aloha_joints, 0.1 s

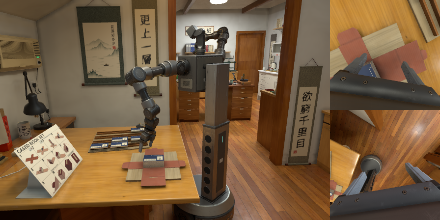R joints -14 139 20 109 -70 43 132, 416 -452 578, 0 0 -100, 0 -100 0, 110. L joints 1 90 -116 107 43 -17 90, 47 595 93, 28 7 -96, 21 -98 -1, 97. Torso joints 858. Base. Camera -1046 1444 706, 70 -67 -25, -69 -72 -2
[0.019, 1.566, -2.017, 1.872, 0.753, -0.297, 1.564, 0.88, -0.239, 2.420, 0.346, 1.910, -1.224, 0.756, 2.309, 1.00, 0.858, 0.000, 0.000, 0.000]

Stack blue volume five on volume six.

[0.077, 1.604, -1.946, 1.879, 0.601, -0.238, 1.448, 0.88, -0.239, 2.420, 0.346, 1.910, -1.224, 0.756, 2.309, 1.00, 0.858, 0.000, 0.000, 0.000]
